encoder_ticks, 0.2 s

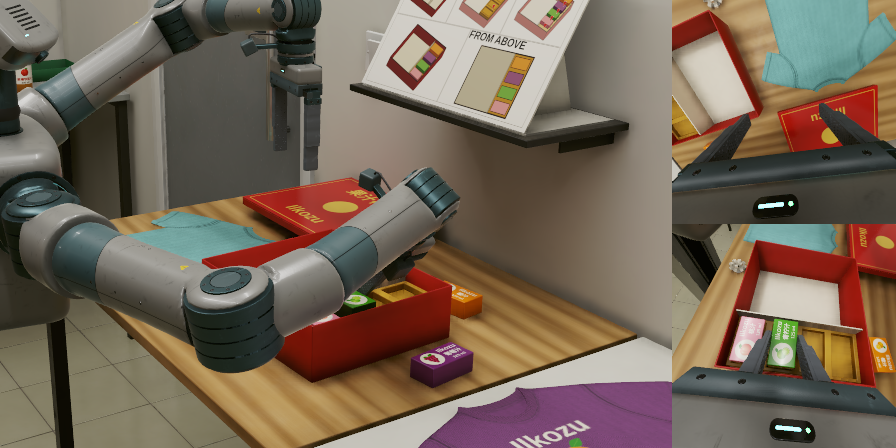R joints 97 76 -85 101 -47 89 -72, 485 -372 92, -13 64 -76, 98 20 0, 46. L joints 119 14 -90 87 -62 98 -105, 557 -7 212, 0 0 -100, 0 100 0, 128. Torso joints 549. Base. Camera -155 -1658 714, 41 85 -33, 90 -43 2
3154,2914,1079,3200,1513,3066,1226,46,3400,2202,1029,3035,1339,3167,858,128,549,0,0,2048

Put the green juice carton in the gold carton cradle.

3143,2917,1076,3204,1508,3056,1217,44,3400,2202,1029,3036,1339,3167,858,128,549,0,0,2048
